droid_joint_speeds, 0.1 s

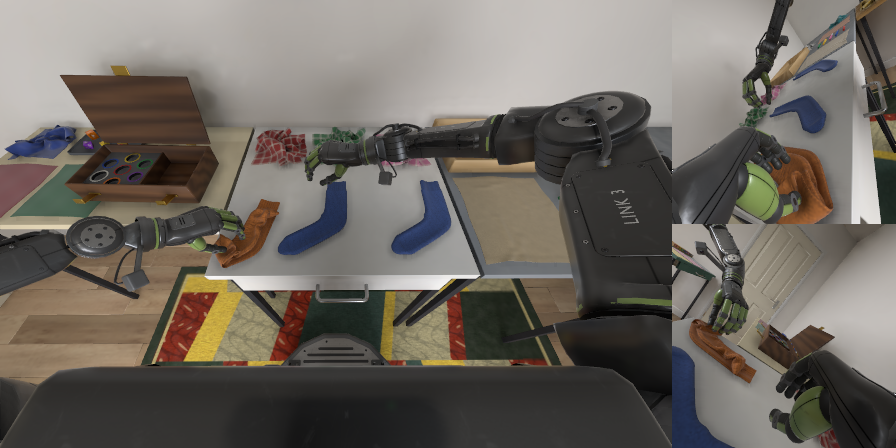R joints 97 21 -127 74 24 36 67, 538 51 863, 5 53 -85, 8 84 53, 21, tips 15 29 124, 21 65 125, 4 65 125, -12 65 122, -27 67 109. L joints 80 91 -105 125 116 -21 -49, 368 255 820, 18 -24 -95, -57 77 -30, 37, tips 15 -21 124, 21 -73 126, 4 -73 126, -12 -74 122, -28 -76 110. Torso joints 327. Base. Head 0 55. Camera 94 2 1288, 57 0 -82, 0 -100 0

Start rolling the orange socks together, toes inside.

[0.00, 0.00, 0.00, 0.00, 0.00, 0.00, 0.00, 0.78, 0.000, 0.000, 0.000, 0.000, 0.000, 0.000, 0.000, 0.000, 0.000, 0.000, 0.000, 0.000, 0.000, 0.000, 0.000, 0.12, -0.11, 0.19, 0.13, -1.13, -0.39, 1.50, 0.44, 0.000, 0.000, 0.000, 0.000, 0.000, 0.000, 0.000, 0.000, 0.000, 0.000, -0.009, 0.001, 0.000, 0.000, 0.000, 0.000, 0.000, 0.000, 0.00, 0.00, 0.00]
